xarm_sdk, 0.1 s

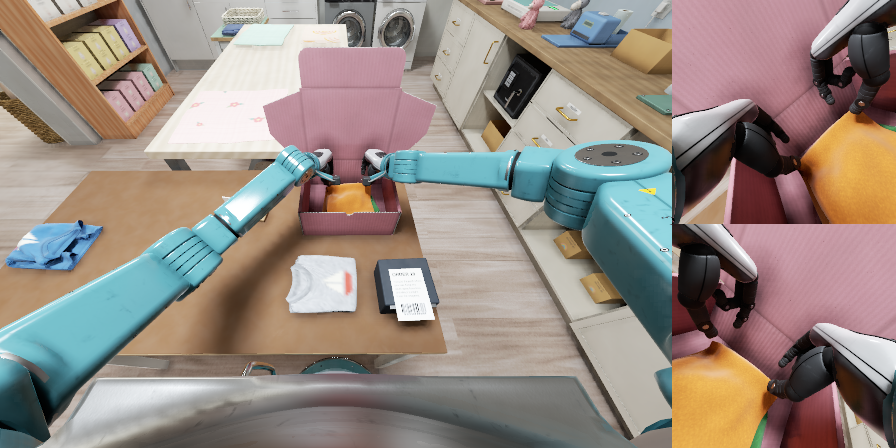R 665 -92 881, 22 20 -95, 95 15 25, 14, tips 15 26 124, 15 67 125, 6 43 74. L 664 18 882, 21 -20 -96, -96 16 -25, 15, tips 15 -26 124, 15 -68 125, 7 -44 74. Base. Head 0 54. Camera 136 0 1366, 58 0 -81, 0 -100 0
right.set_servo_cartesian([664.6, -91.7, 880.8, 165.1, -9.0, 101.6])
right.set_gripper_position(124)
right.move_thumb(14.9, 26.1, 124.1)
right.move_index(15.3, 66.9, 125.1)
right.move_middle(6.4, 43.2, 74.2)
left.set_servo_cartesian([664.0, 18.3, 881.6, -165.5, -9.2, -101.8])
left.set_gripper_position(129)
left.move_thumb(15.0, -26.0, 124.4)
left.move_index(15.3, -67.5, 125.4)
left.move_middle(6.7, -43.6, 73.7)
base.move(0.0, 0.0, 0.0)
head.move(-0.1, 54.4)

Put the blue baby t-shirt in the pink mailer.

right.set_servo_cartesian([661.6, -92.6, 905.2, 164.7, -9.0, 101.7])
right.set_gripper_position(121)
right.move_thumb(15.0, 26.1, 124.1)
right.move_index(15.2, 67.0, 125.1)
right.move_middle(6.3, 43.3, 74.4)
left.set_servo_cartesian([661.5, 20.0, 905.1, -164.7, -9.0, -101.8])
left.set_gripper_position(131)
left.move_thumb(14.9, -26.1, 124.4)
left.move_index(15.2, -67.2, 125.4)
left.move_middle(6.6, -43.7, 73.4)
base.move(-0.1, 0.1, 0.0)
